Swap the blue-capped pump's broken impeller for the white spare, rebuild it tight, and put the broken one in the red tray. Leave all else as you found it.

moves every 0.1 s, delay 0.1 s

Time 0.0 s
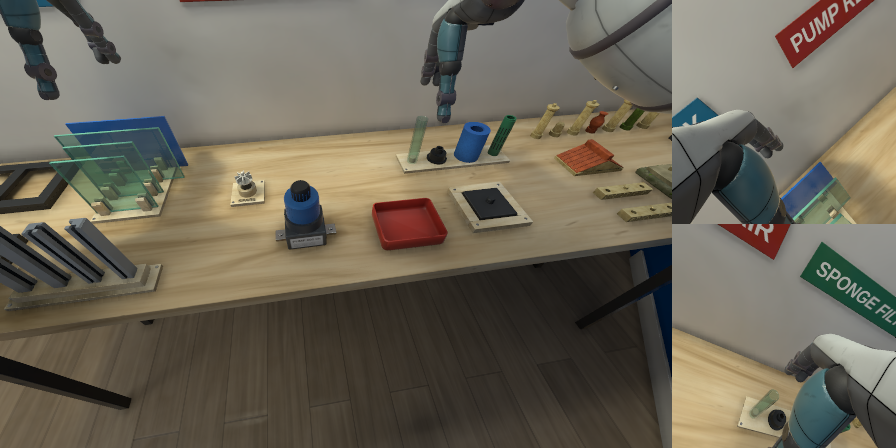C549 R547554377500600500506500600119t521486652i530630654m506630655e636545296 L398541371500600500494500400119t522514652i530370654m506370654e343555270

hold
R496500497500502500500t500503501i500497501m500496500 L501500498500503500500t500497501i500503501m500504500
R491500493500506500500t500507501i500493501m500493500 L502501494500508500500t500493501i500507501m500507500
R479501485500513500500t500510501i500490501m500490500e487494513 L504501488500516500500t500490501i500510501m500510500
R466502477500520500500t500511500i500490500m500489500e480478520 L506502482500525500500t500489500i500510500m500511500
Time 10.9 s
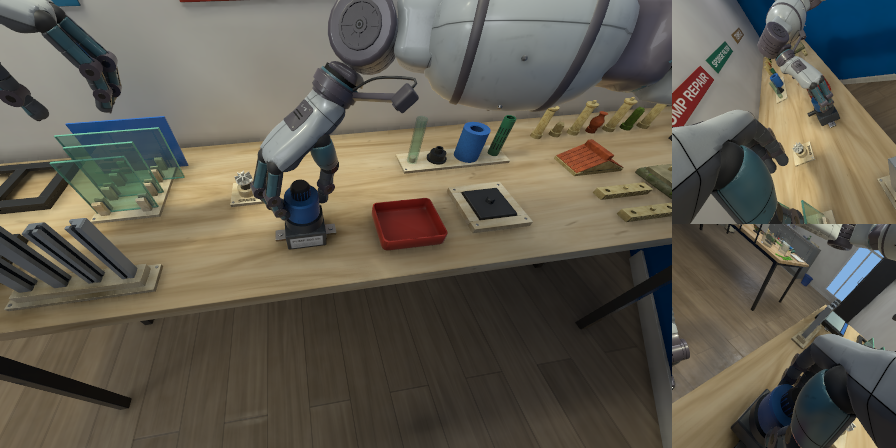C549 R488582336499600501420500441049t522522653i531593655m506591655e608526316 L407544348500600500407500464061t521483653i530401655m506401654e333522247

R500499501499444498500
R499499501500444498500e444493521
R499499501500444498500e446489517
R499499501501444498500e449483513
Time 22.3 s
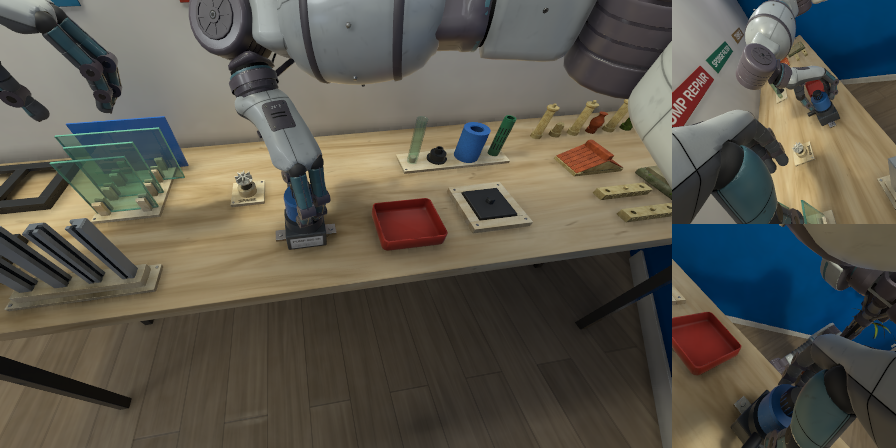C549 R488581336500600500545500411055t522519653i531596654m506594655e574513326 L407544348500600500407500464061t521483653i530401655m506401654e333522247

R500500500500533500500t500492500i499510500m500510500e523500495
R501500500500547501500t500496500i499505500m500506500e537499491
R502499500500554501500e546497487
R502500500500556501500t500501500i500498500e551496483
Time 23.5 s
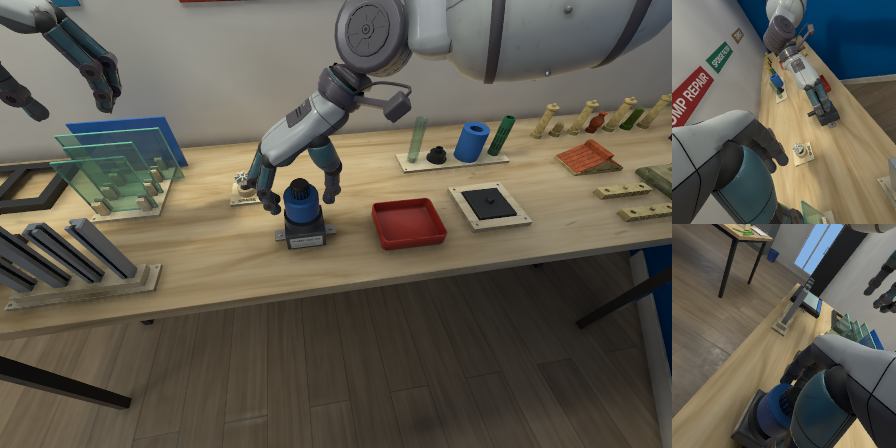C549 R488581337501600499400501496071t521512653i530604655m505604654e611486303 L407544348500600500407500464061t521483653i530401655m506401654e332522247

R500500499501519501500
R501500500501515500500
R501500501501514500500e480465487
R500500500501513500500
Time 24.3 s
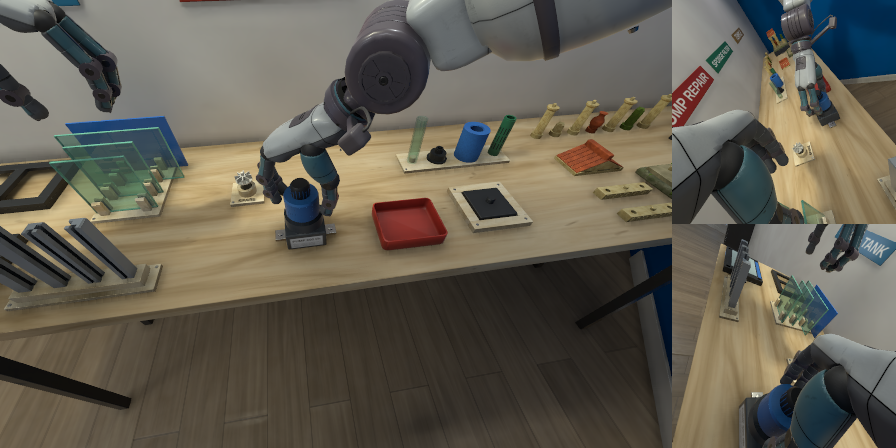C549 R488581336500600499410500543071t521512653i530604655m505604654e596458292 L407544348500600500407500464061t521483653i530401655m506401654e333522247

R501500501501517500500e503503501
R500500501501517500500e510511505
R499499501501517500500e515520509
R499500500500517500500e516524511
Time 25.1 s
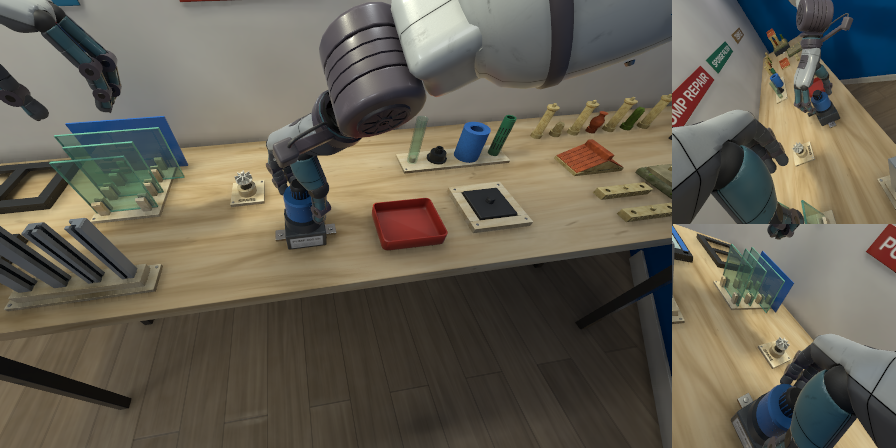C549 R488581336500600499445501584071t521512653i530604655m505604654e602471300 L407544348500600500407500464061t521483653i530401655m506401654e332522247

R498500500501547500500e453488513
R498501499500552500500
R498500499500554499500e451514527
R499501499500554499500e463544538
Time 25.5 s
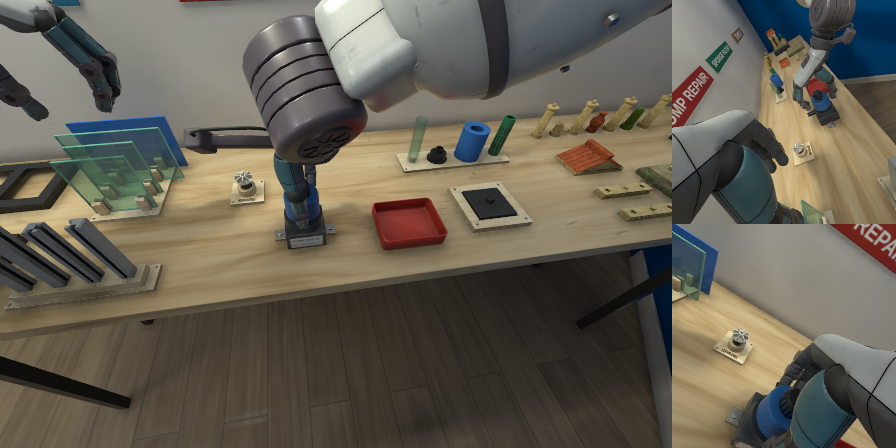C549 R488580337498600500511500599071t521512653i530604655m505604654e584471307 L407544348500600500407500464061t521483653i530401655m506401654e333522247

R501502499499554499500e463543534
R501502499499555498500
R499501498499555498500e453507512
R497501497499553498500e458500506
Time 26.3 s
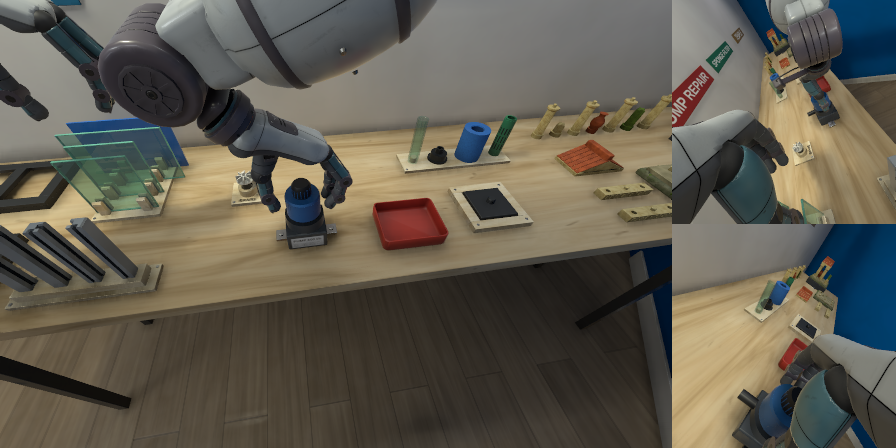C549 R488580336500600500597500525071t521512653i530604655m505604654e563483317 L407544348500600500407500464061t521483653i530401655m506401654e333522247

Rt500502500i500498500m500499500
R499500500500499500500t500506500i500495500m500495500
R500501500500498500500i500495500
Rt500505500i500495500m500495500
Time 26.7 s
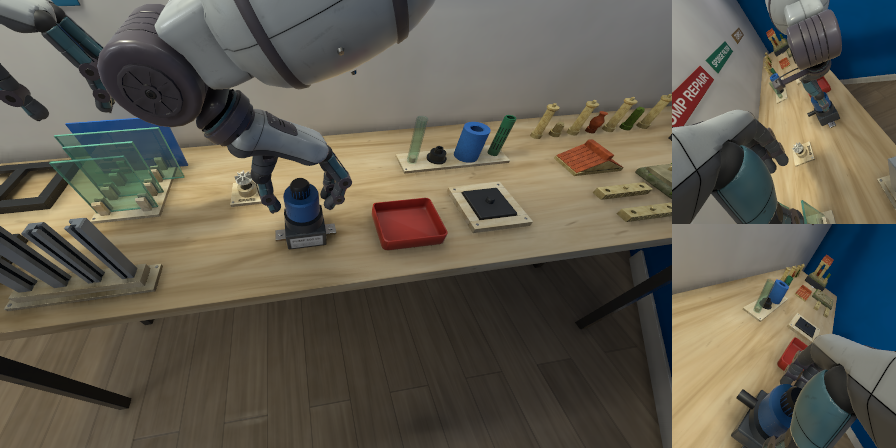C549 R488581336500600500597500526065t522516653i530601655m506601654e563483318 L407544348500600500407500464061t521483653i530401655m506401654e333522247

Rt500504500i500495500m500495500
Rt500504500i500495500m500495500
R500500500500499500500i500495500m500495500
R500500500500497500500t500498500i499500500m500496500
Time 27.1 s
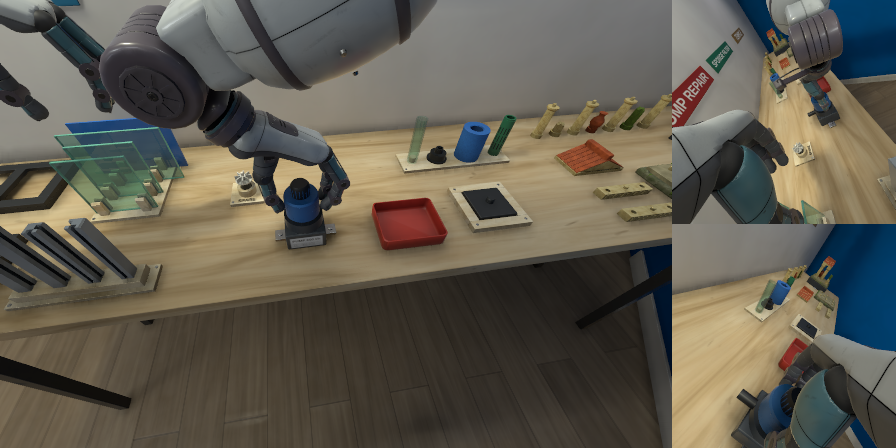C549 R488581336500600500596500527055t522520653i530595655m506595654e563483318 L407544348500600500407500464061t521483653i530401655m506401654e333522247

R500500500500489500500m500496500e503495497
R500500500500479500500t500501500i500499500m500501500
R500499500500465500500t501518498i500488498m500496499
R500499500500452500500t502534493i500478495m501490497e537505497
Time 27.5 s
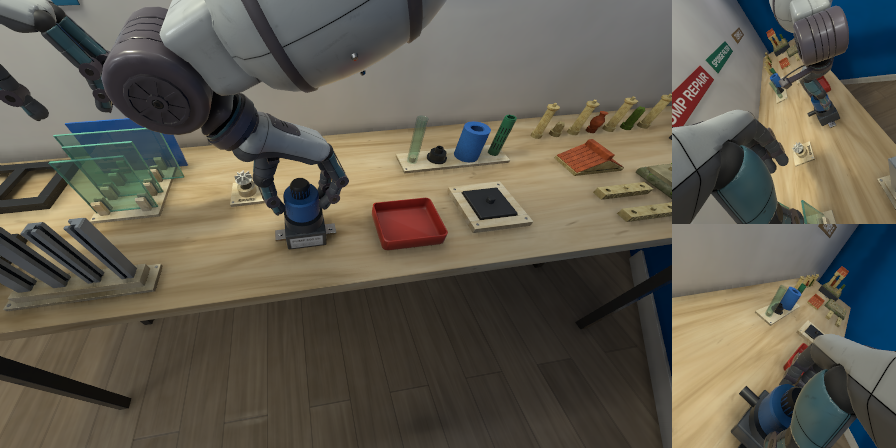C549 R488581336500600500588500547055t522519653i529595655m505593654e567481316 L407544348500600500407500464061t521483653i530401655m506401654e333522247

R500499500500446500500t503543488i500471493m501485496e551513497
R501499501500445501500
R501499501500445501500t504543487i499470493m501484496e561510486
R501499501501445501500
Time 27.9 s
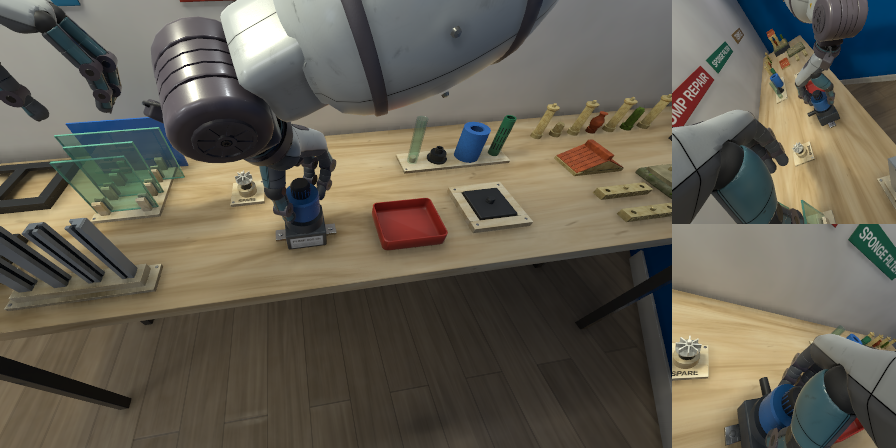C549 R488581336501600499531501595049t521522653i530592654m506591654e588485313 L407544348500600500407500464061t521483653i530401655m506401654e333522247

R501499501501447501500t505545486i499472492e562513480
R502499501500449501500
R501499501500454501500e548514481
R501499502499459502500
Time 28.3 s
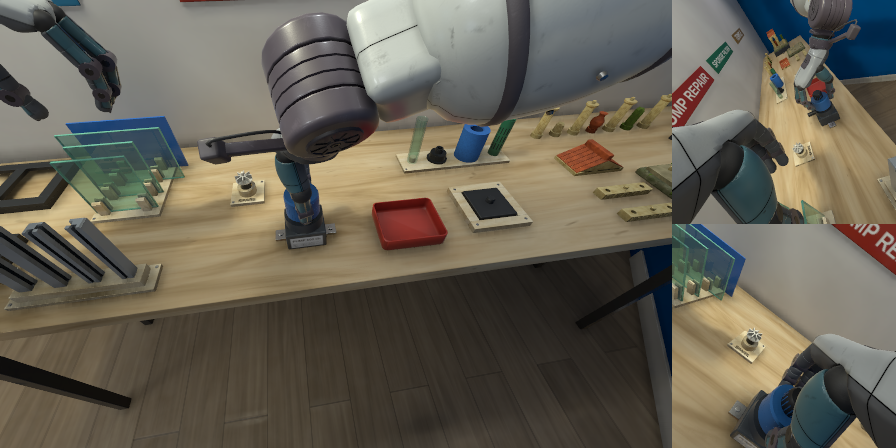C549 R488581336502600500458501591049t522522653i530592655m506591654e610491306 L407544348500600500407500464061t521483653i530401655m506401654e333522247

R501499501499463501500e527509487
R501499501499466501500
R501499501499469501500
R501499502499470501500e509510498
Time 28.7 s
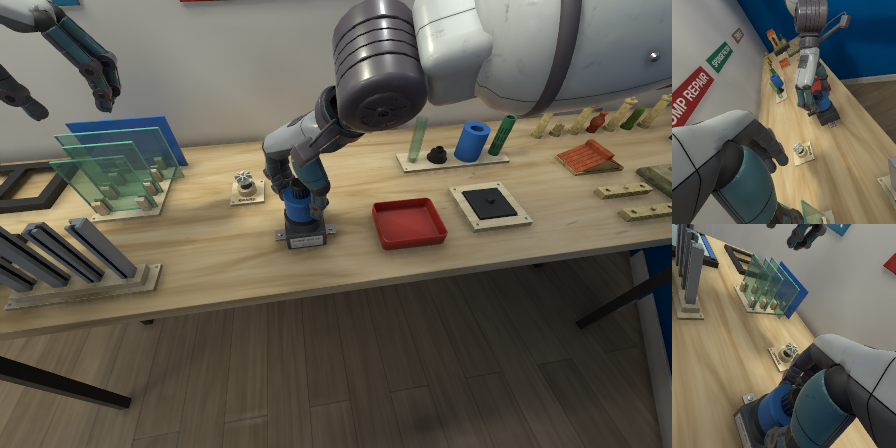C549 R488580336501600500418501558049t522522653i530592655m506591655e618494303 L407544348500600500407500464061t521483653i530401655m506401654e333522247

R500499502499470501500e511528504
R500499502499469501500e510553511
R501499502499468501500e507560513
R501499501499468500500
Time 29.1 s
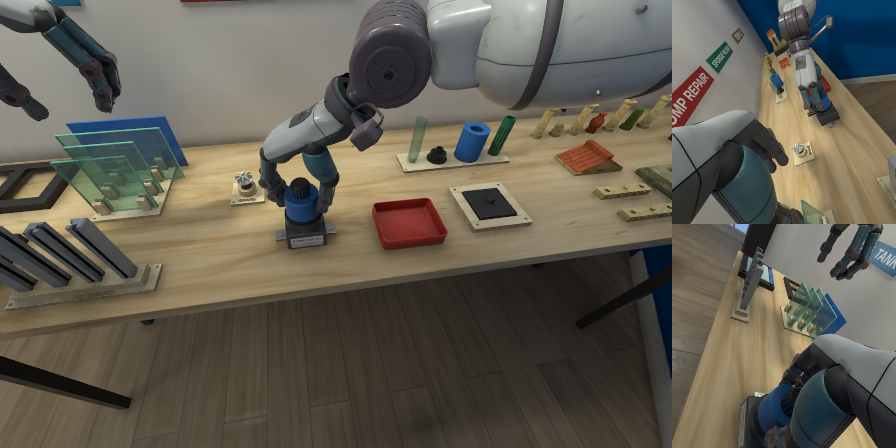C549 R488581336500600501402500517049t523522653i530592655m506591655e621511306 L407544348500600500407500464061t521483653i530401655m506401654e333522247

R500499501499465500500
R500499501499460500500
R500498501499455500500e470529522
R500499501499450499500e460521525
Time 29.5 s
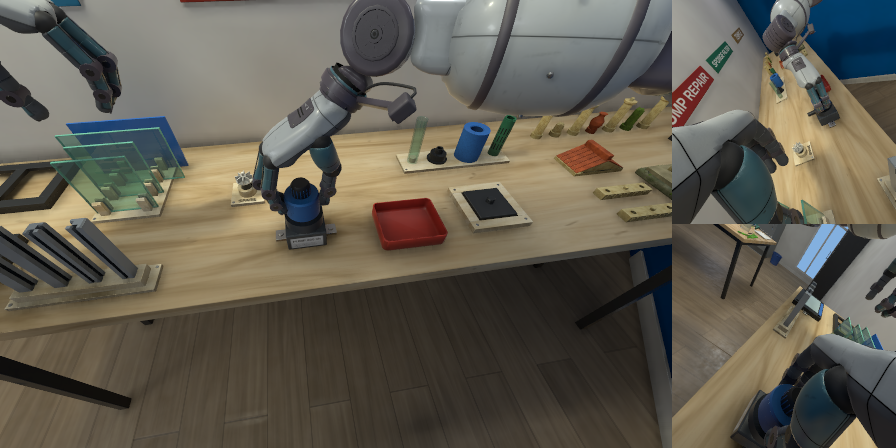C549 R488581336500600501406500465049t523523653i530593655m506591655e614526313 L407544348500600500407500464061t521483653i530401655m506401654e333522247

R499498501499447499500e452514526
R499498501499445499500e447508525
R499499501500445499500e446497522
R499498500500445498500e446492519
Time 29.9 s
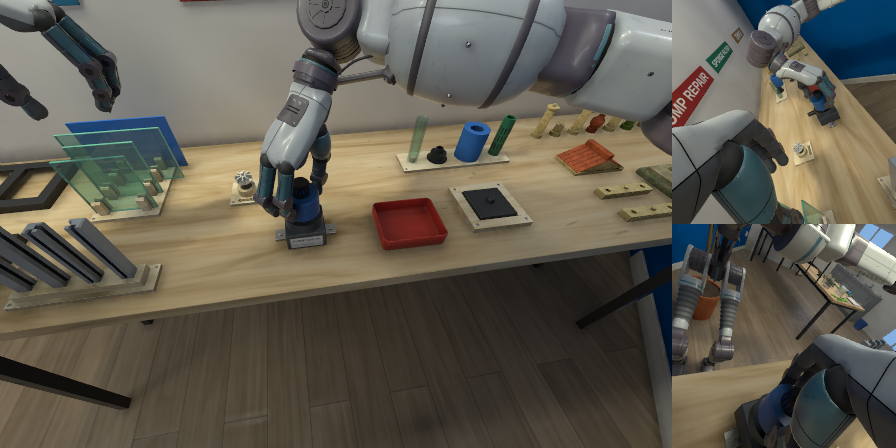C549 R488581336499600500456500410049t523523653i530593655m506591655e595529322 L407544348500600500407500464061t521483653i530401655m506401654e333522247

R499498500500444498500e446488516
R499499500500444498500e451467510
R499498500500451498500e457448504
R499498500500471498500e473461501
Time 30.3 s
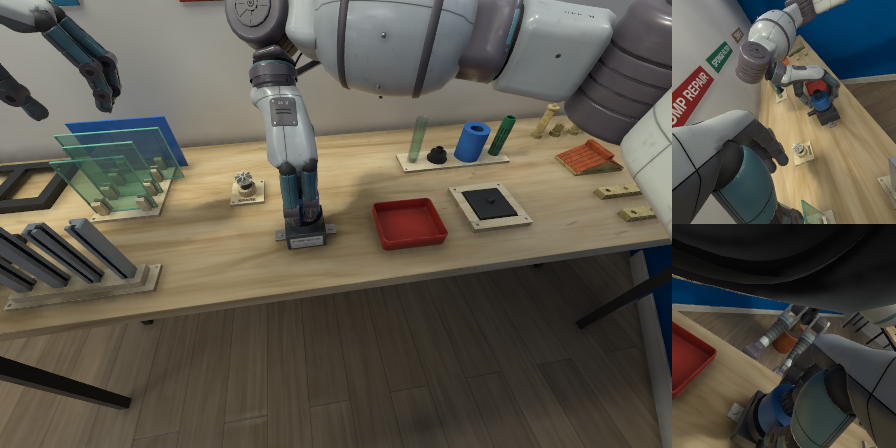C549 R488581336498600500533500406049t523523653i530593655m506591655e576518326 L407544348500600500407500464061t521483653i530401655m506401654e333522247

hold
hold
hold
Rt501529493i499480496m500490497
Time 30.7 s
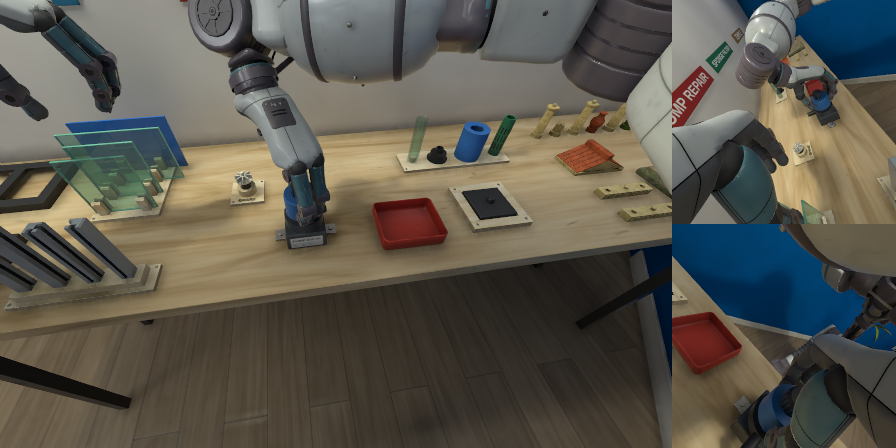C549 R488580336500600499548500412049t523523653i530593655m506591655e574514326 L407543348500600500407500464061t521483653i530401655m506401654e332522247

Rt500507499i500495499m500497499
R500499500500501500500t501500500i500501500m500501500
Rt500499500
R500499500500501500500
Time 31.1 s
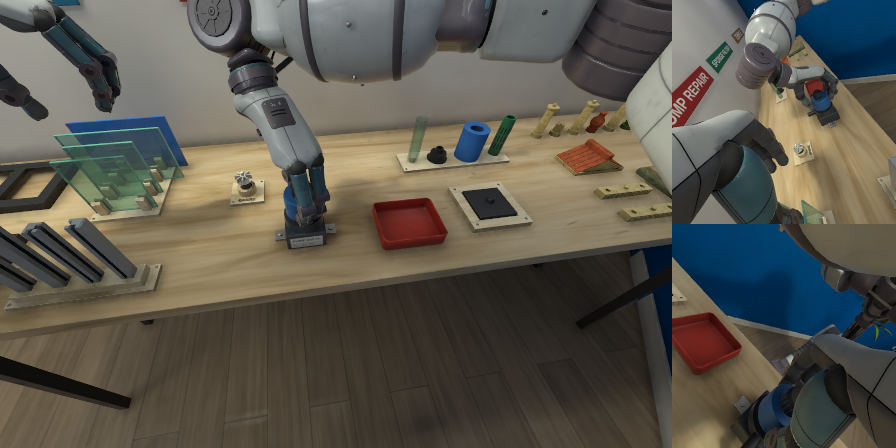C549 R488580336500600500547500412053t523521653i530595655m505593655e574514326 L407543348500600500407500464061t521483653i530401655m506401654e333522247

R499499500500502500500t501500500i500501500m500501500
R499499500500509500500t500497500i500503500m500503500
R500500500500518500500t500493500i500507500m500507500e511499499
R501500500500533500500t499492500i499511500m500509500e524499495
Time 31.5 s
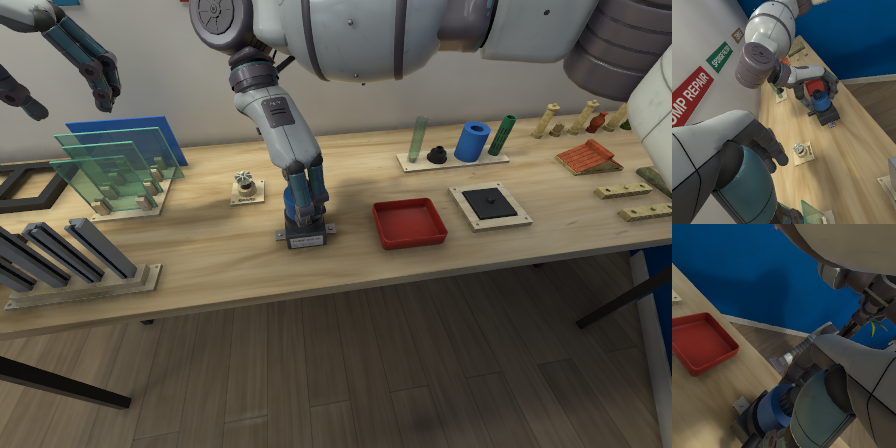C549 R488580336500600500539500408057t523519653i530597655m505595655e576514326 L407544348500600500407500464061t521483653i530401655m506401654e333522247

R501500500500547500500t499494500m500508500e537499492
R502500500500554501500i500503500m500504500e546499487
R502500500500556501500t499499500i500498500e551496483
R501499500500556501500e553493479
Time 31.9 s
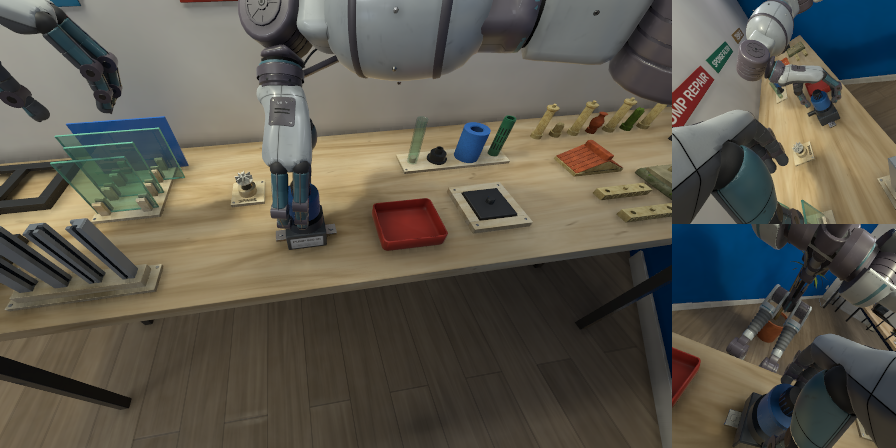C549 R488581336501600501475501403073t522512653i530606655m505604655e592513321 L407544348500600500407500464061t521483653i530401655m506401654e333522247

R500500500500556502500e553488475
R500499500500556502500t500501500e548479472
R501499500500555502500e542468469
R501500499500550502500
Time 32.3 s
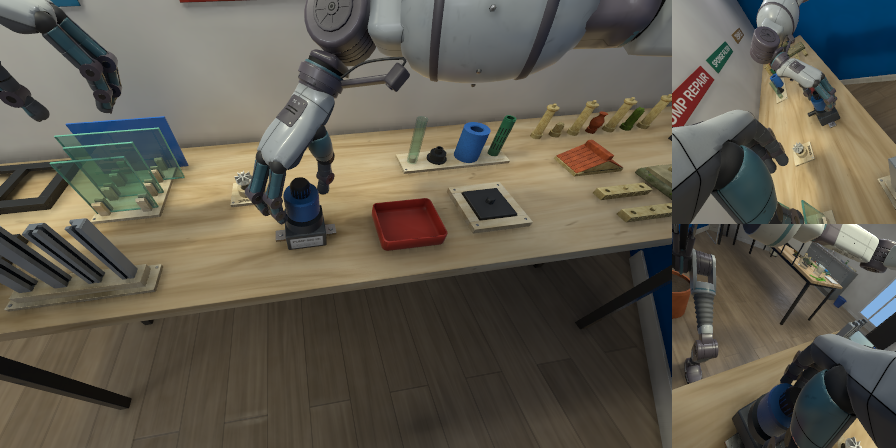C549 R488580336502600500413502451072t521512653i530604655m505604655e610504311 L407544348500600500407500464061t521483653i530401655m506401654e333522247

R500499499501544502500e515451472
R500500499501538502500
R500499500501529501500e489446479
R500500499501521501500
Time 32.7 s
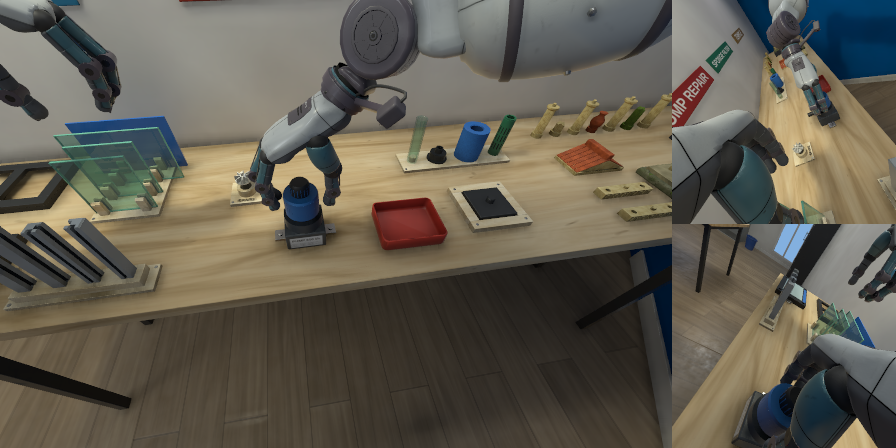C549 R488580336500600499400500509072t521512653i530604655m505604655e612483301 L407543348500600500407500464061t521483653i530401655m506401654e333522247

R500500500501517500500
R500501500501517500500
R500500501501517500500e468453482
R500500499500517500500e471463485
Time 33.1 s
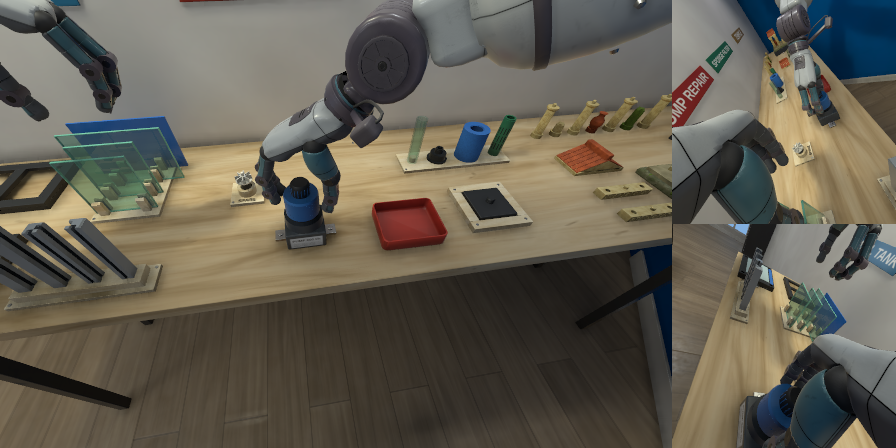C549 R488580336500600500406500535072t521512653i530604655m505604655e601464294 L407544348500600500407500464061t521483653i530401655m506401654e333522247

R501500499500517500500e482478490
R501500500500517500500e493491496
R500500501500517500500e504505502
R500500501501517500500e512516508
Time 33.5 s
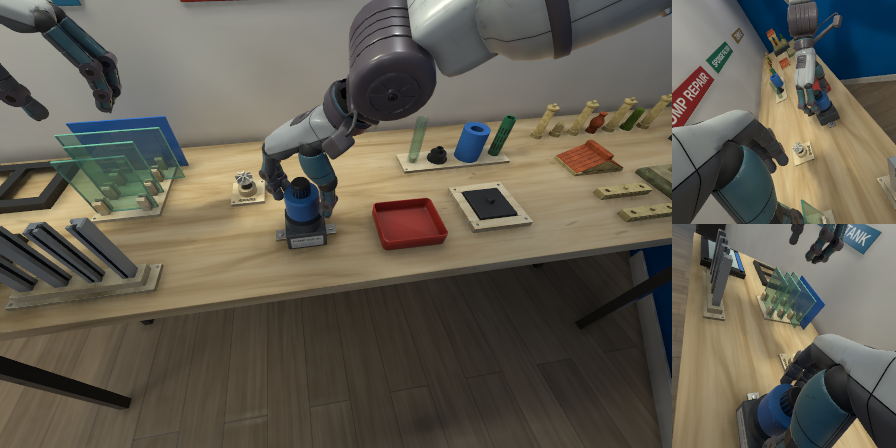C549 R488580336500600499417500556072t521512653i530604655m505604655e597459292 L407544348500600500407500464061t521483653i530401655m506401654e333522247

R500500501501518500500e516522511
R500499500500518500500e515523512
R500500500500521500500e511526514
R500499500501530500500
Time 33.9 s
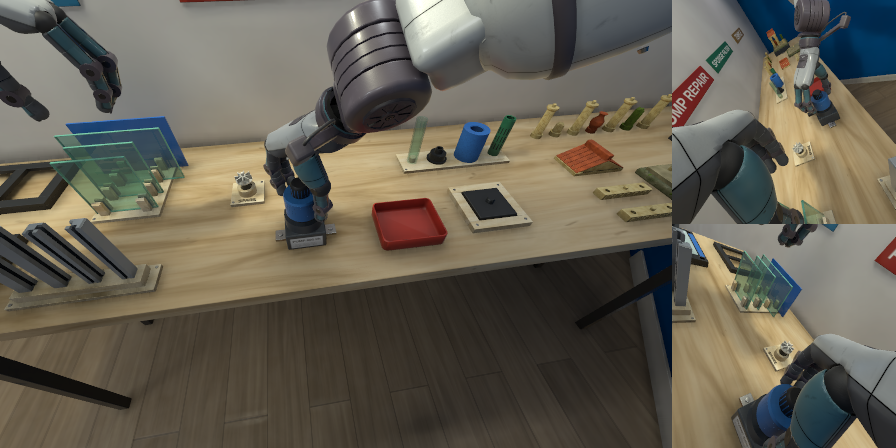C549 R488580336500600499434501575072t521512653i530604655m505604655e603469297 L407544348500600500407500464061t521483653i530401655m506401654e333522247

R499500500501538500500
R498500499500546500500e458490514
R498501499500551500500
R498500499501554499500e447504523
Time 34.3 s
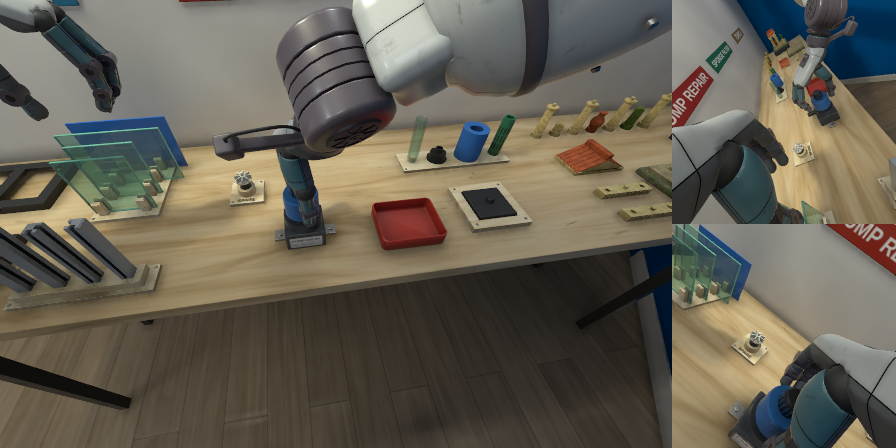C549 R488580336499600499486501599072t521512653i530604655m505604655e590468303 L407544348500600500407500464061t521483653i530401655m506401654e332522247

R499501499500554498500e461536536
R500502499499554499500e465544536
R501502500499554499500
R500501499499555498500e454510514
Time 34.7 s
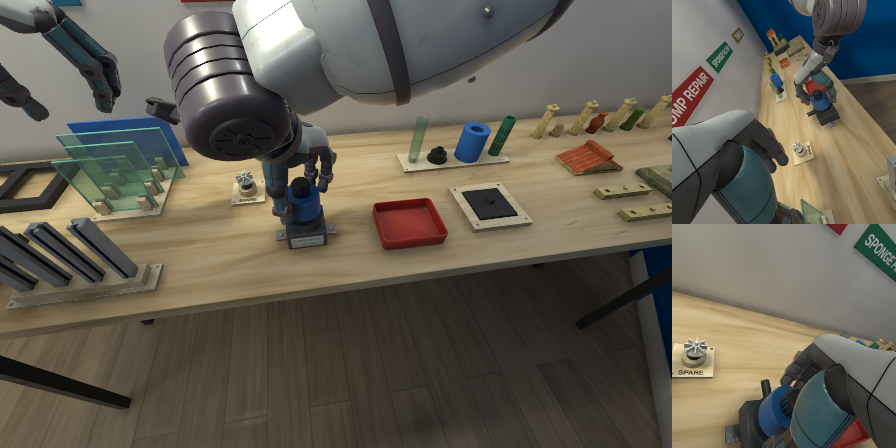C549 R488580336498600500560501580072t521512653i530604655m505604655e575481315 L407544348500600500407500464061t521483653i530401655m506401654e333522247

R498500497499555498500e455499506
R498500498499542498500
R499500499499520499500
R501501500499505499500
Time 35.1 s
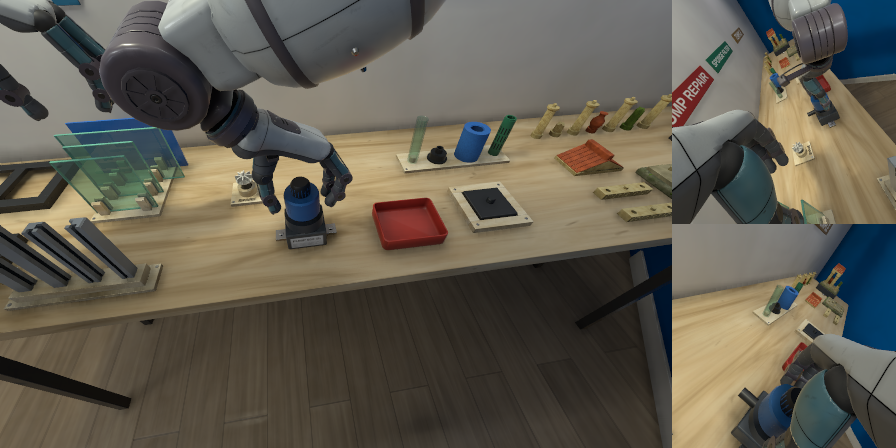C549 R488580336500600501597500526071t521512653i530604655m505604655e563482317 L407544348500600500407500464061t521483653i530401655m506401654e333522247

hold
Rm500499500
Rt500504500i500497500m500496500
Rt500505500i500496500m500495500
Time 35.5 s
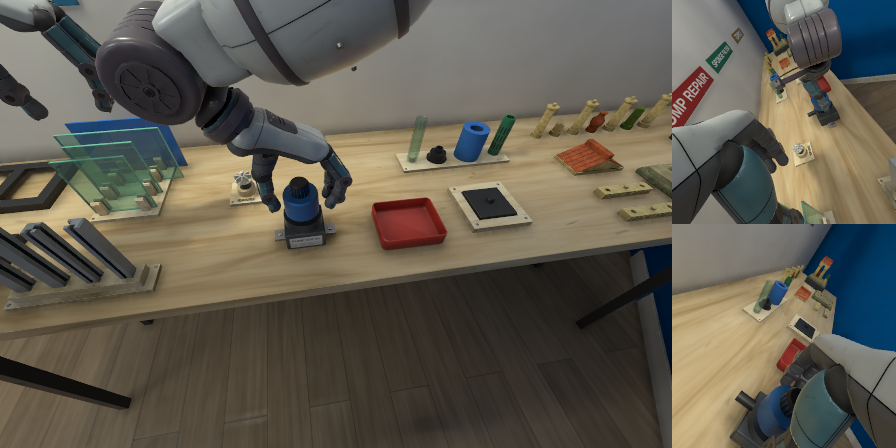C549 R488580336500600500597500525071t521512653i530604655m505603655e562481317 L407543348500600500407500464061t521483653i530401655m506401654e333522247

R500500501500499500500i500496500m500494500
Rt500504500i500495500m500494500
R500500500t500504500i500495500m500494500
R500500499500499500500i500495500m500494500
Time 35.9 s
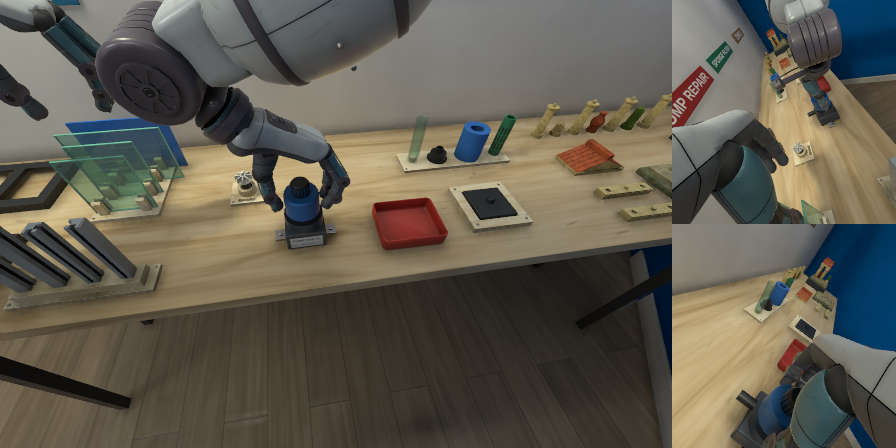C549 R488580336500600500597500526059t522518653i530598655m505596655e562481317 L407543348500600500407500464061t521483653i530401655m506401654e333522247

Rt500504500i500495500m500494500
R500500500500499500500t500504500i500494500m500499500
R500500500500493500500t500509499i500494499m500496499e502496498
R499500500500484500500t501525495i500484497m501491497
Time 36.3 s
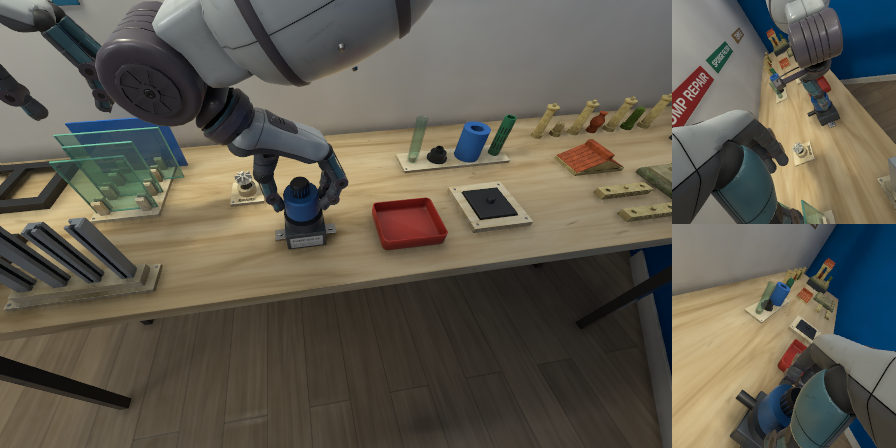C549 R488580336500600500596500528053t522520654i530594655m505592655e563481317 L407543348500600500407500464061t521483653i530401655m506401654e333522247

R499500500500469500500t503541489i500474493m501485495
R500499500500455501500t504543487i500472493m501484495e535504497
R500499500500446501500t505544487i499470492m501482495e551511497
R501499501500443501500i499470492
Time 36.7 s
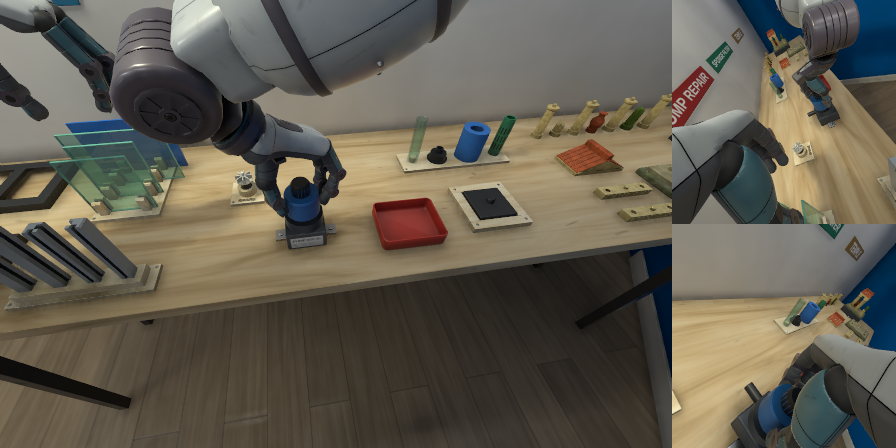C549 R488580336500600500570500571050t521522653i530593655m506592655e575482316 L407544348500600500407500464061t521483653i530401655m506401654e333522247

R500499501500443501500e562510487
R500499501500443501500t505545486
R500498501500445501500e564514480
R501498501500449501500
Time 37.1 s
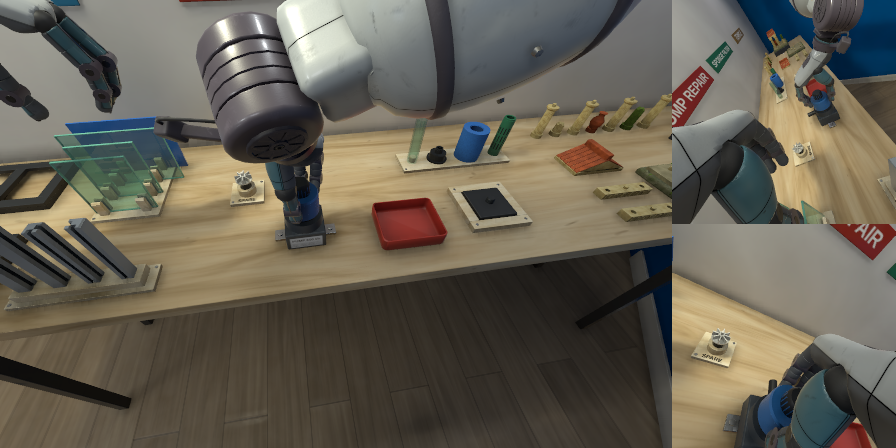C549 R488580336501600500495500600049t521522653i530593655m506591655e600487310 L407544348500600500407500464061t521483653i530401655m506401654e333522247

R501498501500453501500e548516481
R500498501500459501500
R500498501499463501500e527508487
R501498501498466501500
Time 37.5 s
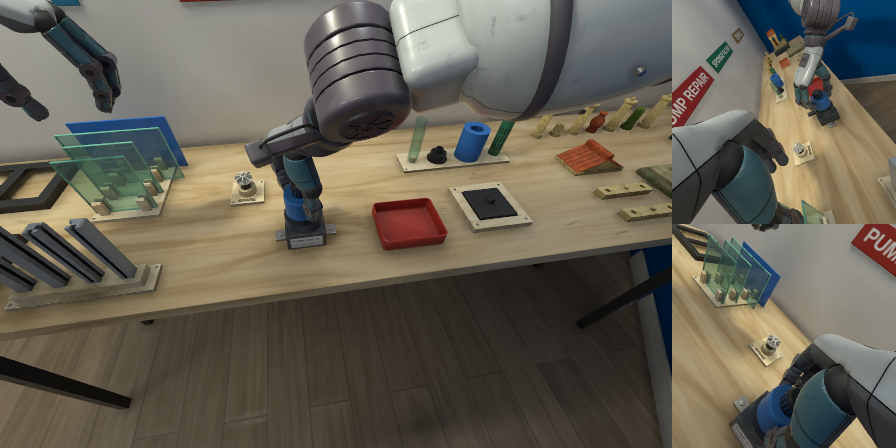C549 R488580336502600501436500577049t523522653i530593655m506590655e615492304 L407544348500600500407500464061t521483653i530401655m506401654e333522247

R501498501498468501500
R500498501499469501500
R500498501499470501500e512530504
R500498501499470501500e510550510
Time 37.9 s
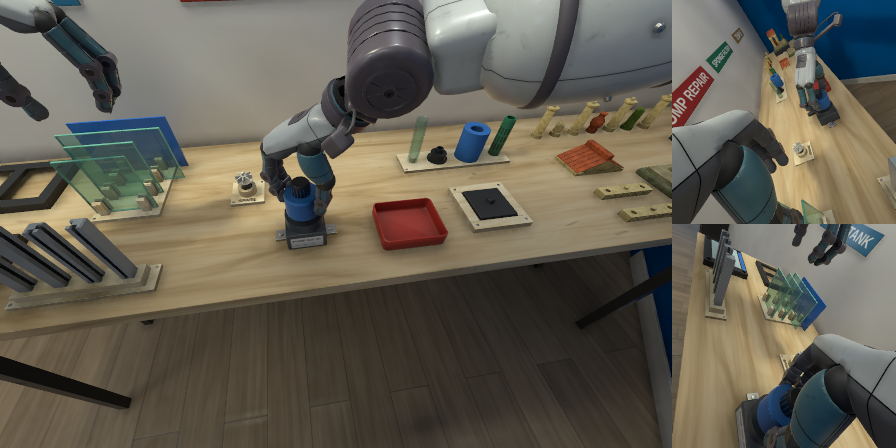C549 R488580336501600501408500539049t523522654i530593655m506590655e620499303 L407544348500600500407500464061t521483653i530401655m506401654e333522247

R500497501498468501500e506558513
R501497501498467500500
R500497500498465500500
R500497500499461500500e479529518
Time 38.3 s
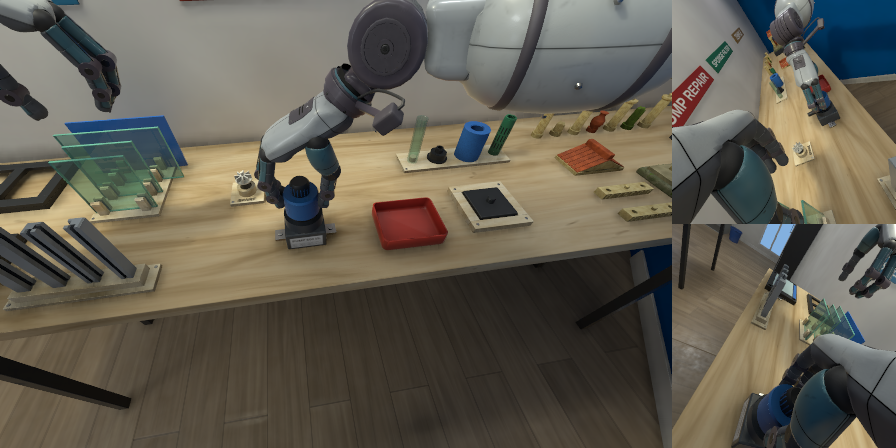C549 R488579336500600501400500494049t524522653i530593655m506590655e620519308 L407543347500600500407500464061t521483653i530401655m506401654e333521247

R500497500499456500500t501544486
R500497500499452499500e462520524
R500497501499447498500e452512526
R500496501499444498500
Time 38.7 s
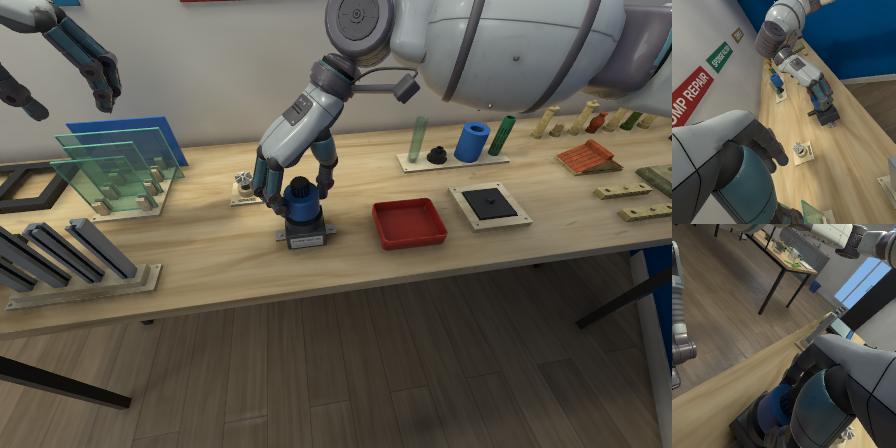C549 R488580336499600501424500435049t522522653i530593655m506591655e606528317 L407544348500600500407500464061t521483653i530401655m506401654e333521247

R500496501499442498500e444497523
R500496501499442498500e443489520
R499496500500442498500e444480516
R499496500501443498500e450458509
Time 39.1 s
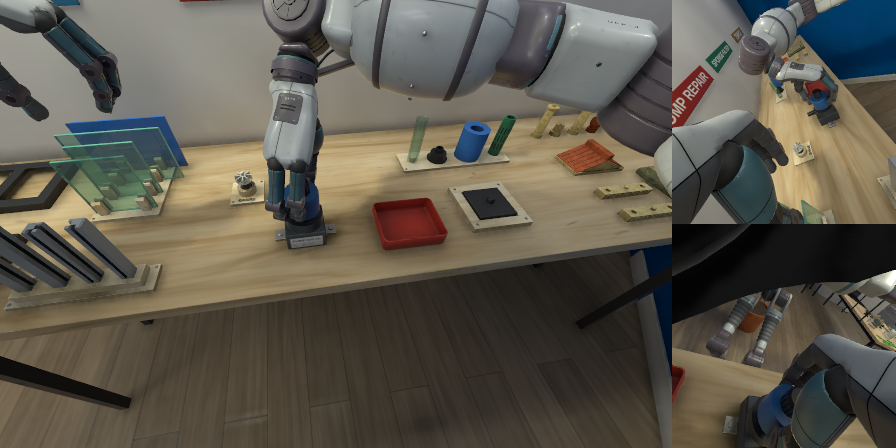C549 R488579336498600500496500400049t522522653i530593655m506591655e585527325 L407544348500600500407500464061t521483653i530401655m506401654e333521247

R499497500501443498500e450435502
R499498500501453497500e461445498
R500498499500475497500
R501500499500492498500
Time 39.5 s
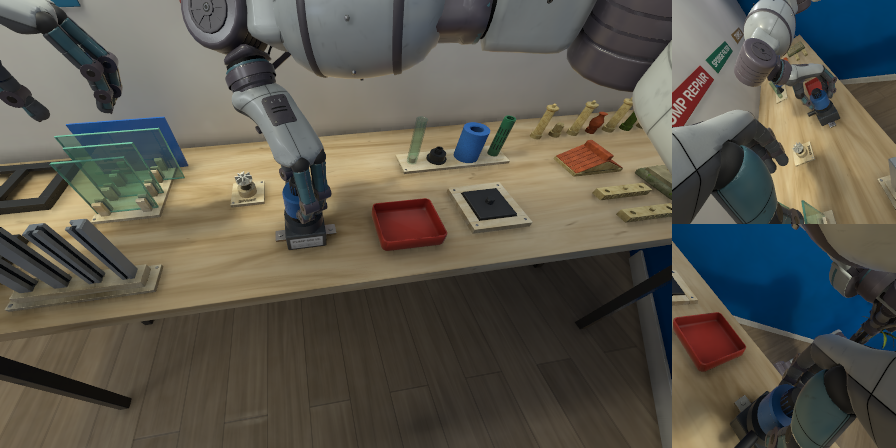C549 R488579337499600500563501422049t522522653i530593655m506591655e571509326 L407544348500600500407500464061t521483653i530401655m506401654e333522247

hold
hold
R499492499e498483496
R499484499e496471493
